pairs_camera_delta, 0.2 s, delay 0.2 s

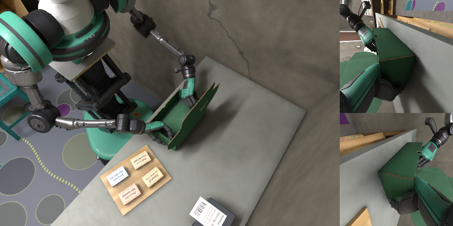R -21 126 982, 55 77 32, 62 -64 47, 9, tips 17 36 123, 20 61 124, 4 60 125, -13 59 121, -27 58 109. L 132 -39 1072, 62 69 37, 60 -73 34, 8, tips 18 -38 124, 21 -61 125, 4 -61 124, -12 -60 122, -27 -61 109. Base. Camera 1755, 1 -48 -88

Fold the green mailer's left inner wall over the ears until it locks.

R: position x=+1 y=-9 z=-15 rotation rx=+0.0 ry=+0.6 rz=-0.4 grip=+21 thumb thumb_x=-2 thumb_y=-11 thumb_z=+1 index index_x=+1 index_y=+10 index_z=+1 middle middle_x=+0 middle_y=+9 middle_z=+1 ring ring_x=+0 ring_y=+10 ring_z=+0 little little_x=+0 little_y=+13 little_z=+0 | L: position x=+1 y=-8 z=-16 rotation rx=-0.2 ry=+0.2 rz=-0.1 grip=+16 thumb thumb_x=-2 thumb_y=+8 thumb_z=+0 index index_x=+0 index_y=-6 index_z=+0 middle middle_x=+0 middle_y=-5 middle_z=+0 ring ring_x=+0 ring_y=-5 ring_z=+0 little little_x=+0 little_y=-6 little_z=+0 | base forward=+0 left=+0 turn_left=+0.0
